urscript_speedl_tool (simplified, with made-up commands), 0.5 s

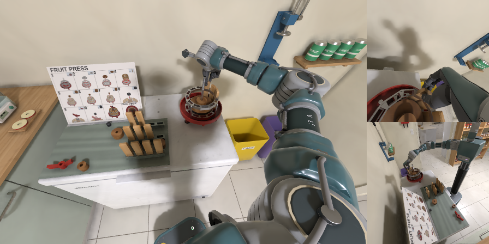R 126 435 630, 1 100 0, 47 -1 88, 7, tips 15 35 124, 24 56 125, 7 57 125, -9 40 62, -20 38 55. Base. Camera 613, 0 77 63, 100 0 0

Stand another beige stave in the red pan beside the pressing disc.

speedl(in_tool([0.000, 0.001, 0.010, 0.00, 0.00, 0.00]), a=5)
rq_move(255)
set_thumb([-0.003, -0.028, 0.010])
set_index([0.003, 0.012, 0.005])
set_middle([0.002, 0.011, 0.005])
set_ring([0.000, 0.000, 0.000])
set_little([0.000, 0.000, 0.000])
set_base([0.000, 0.000, 0.000])
